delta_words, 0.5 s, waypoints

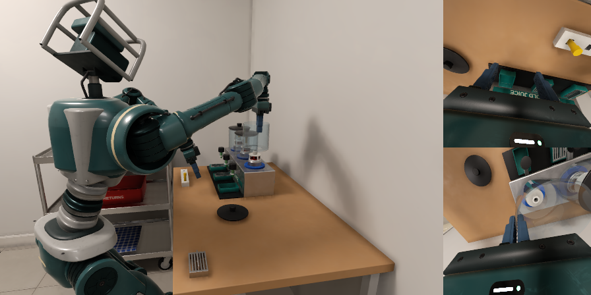R 161 198 1075, 0 100 0, -10 0 99, 4. L -111 403 1105, 33 94 6, -18 0 98, 76. Base. Camera 504, 0 25 97, 100 0 0

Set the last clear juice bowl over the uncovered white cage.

R left 2 down 38 away 2 tipaway 0 close 4 L right 0 B500500500
